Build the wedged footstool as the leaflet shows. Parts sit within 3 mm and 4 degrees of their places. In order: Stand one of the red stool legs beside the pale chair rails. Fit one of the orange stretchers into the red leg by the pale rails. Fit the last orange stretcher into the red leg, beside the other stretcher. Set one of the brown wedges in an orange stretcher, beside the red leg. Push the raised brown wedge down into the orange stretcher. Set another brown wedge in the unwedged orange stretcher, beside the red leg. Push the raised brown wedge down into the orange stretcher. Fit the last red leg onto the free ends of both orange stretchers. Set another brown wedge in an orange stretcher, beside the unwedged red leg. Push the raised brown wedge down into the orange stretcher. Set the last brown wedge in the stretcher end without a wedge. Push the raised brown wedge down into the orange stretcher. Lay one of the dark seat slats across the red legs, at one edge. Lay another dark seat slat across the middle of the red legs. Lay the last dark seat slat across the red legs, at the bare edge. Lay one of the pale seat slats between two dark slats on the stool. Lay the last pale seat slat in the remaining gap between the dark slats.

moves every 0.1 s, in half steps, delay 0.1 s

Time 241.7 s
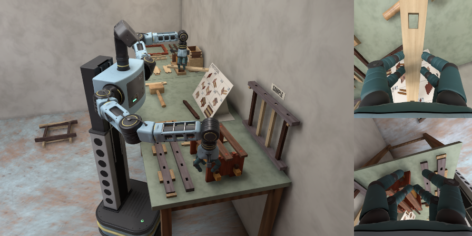C532 R530691467501598522400500504035t518475631i519525631m481508631r481492631e455648473 L514678715500600500526500597029t519522629i519477630m481477631r481522630e440630706

L603464370498522498500
L601476367498524498500
L599484365498524498500t500475489r500459475
L597490361498524498500
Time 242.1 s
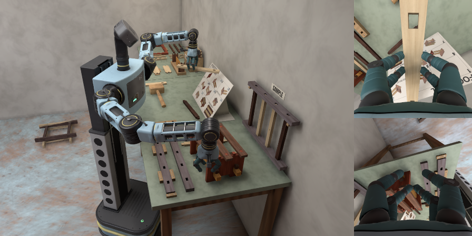C532 R530691467501598522400500504035t518475631i519525631m481508631r481492631e455648473 L531672696500600500538500593029t519522629i519477630m481477631r481522630e459633708

L591496363498524498500
L577498374498522498500
L562500389498518498500
L551500402498516498500
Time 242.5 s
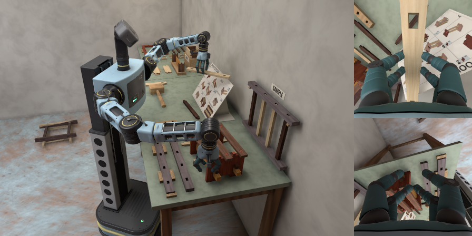C532 R530691467501598522400500504035t518475631i519525631m481508631r481492631e455648473 L545672675500600500549500587029t519522629i519477630m481477631r481522630e481645704

L549498396498518498500
L554498378498522498500
L556496358500526498500
L555496344500528500500e602486413
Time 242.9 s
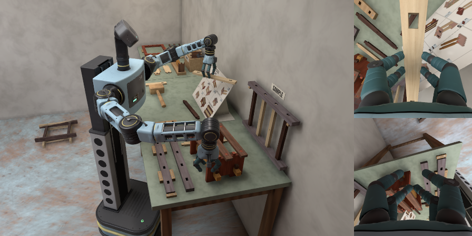C532 R530691467501598522400500504035t518475631i519525631m481508631r481492631e455648473 L553672659500600499557501582029t519522629i519477630m481477631r481522630e497651694

L547496336500528498500
L539496335500528498500
Re504500502 L528502334500528498500e568444405
L522508334500528498500e557442404
